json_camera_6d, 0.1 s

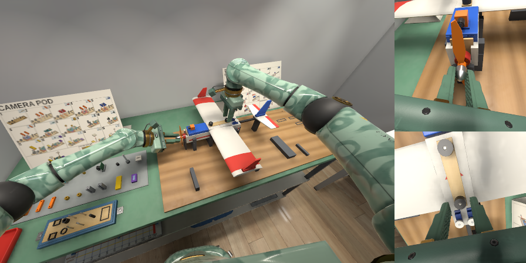R 143 -70 622, 0 69 72, -31 -69 66, 32. L -96 31 615, 78 2 63, 30 87 -39, 17. Base. Head -8 46. Camera 563, 0 -69 -72
{"right": {"position": [0.143, -0.070, 0.622], "rotation": [-0.952, 0.222, -0.211, -0.306, -0.687, 0.659], "gripper": 0.032}, "left": {"position": [-0.096, 0.031, 0.615], "rotation": [0.555, -0.490, -0.672, 0.298, 0.872, -0.389], "gripper": 0.017}, "base": [0.000, 0.000, 0.000], "head": [-0.138, 0.805]}

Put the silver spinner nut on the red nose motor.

{"right": {"position": [0.143, -0.062, 0.632], "rotation": [-0.952, 0.222, -0.211, -0.307, -0.687, 0.658], "gripper": 0.032}, "left": {"position": [-0.094, 0.031, 0.614], "rotation": [0.629, -0.240, -0.740, 0.253, 0.963, -0.096], "gripper": 0.000}, "base": [0.000, 0.000, 0.000], "head": [-0.138, 0.806]}
